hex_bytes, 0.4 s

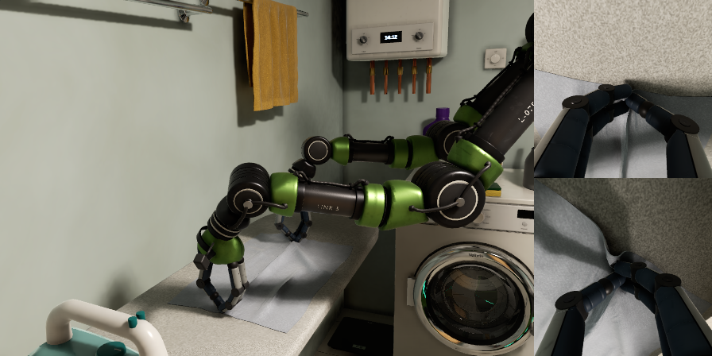R 56 421 1175, 4 100 0, 98 -4 21, 0, tips 0 -6 143, 12 -1 144, -12 2 145. L -94 419 812, 4 100 -2, -90 4 43, 0, tips 0 12 142, 12 1 142, -12 1 144. Camera 1318, -1 22 98, 100 4 0

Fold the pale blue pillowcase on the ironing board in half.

7CE84680A82D7FF801C5D80074882B8008B68178008BE81C8028127F47E57FF802D7980087382D80077B821800758821
